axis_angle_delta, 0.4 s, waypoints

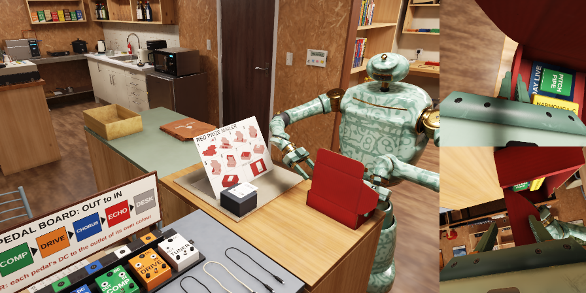R 540 -19 160, -4 87 -49, -100 -5 0, 66. L 469 199 53, 53 4 -85, 7 -100 0, 9. Base. Camera 1517 671 814, -53 -74 -42, -80 60 -2

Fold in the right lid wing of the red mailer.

right position: 1.5 2.9 1.9; rotation: -0.05 -0.02 1.00 1.5; gripper: 6.6
left position: 0.0 0.0 -0.4; rotation: 0.82 0.24 0.51 0.4; gripper: 0.0
base: 0.0 0.0 0.0
